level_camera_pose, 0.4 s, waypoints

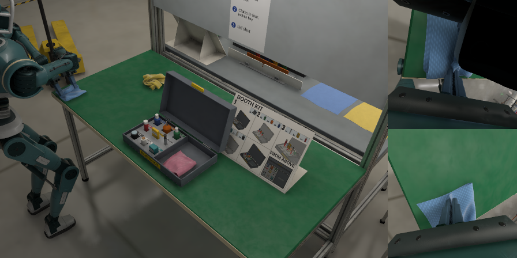R -692 1270 1869, 34 87 -35, 67 -49 -56, 3. L -755 1272 1794, 42 87 -27, 67 -49 -55, 3. Base. Camera 2094, 1 65 76, 100 -1 0
R327817717534587465567451444003 L311818699542587473567451445003 B500500500

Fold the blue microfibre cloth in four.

R327817717531590468569456442018 L311817699538589476569455443018
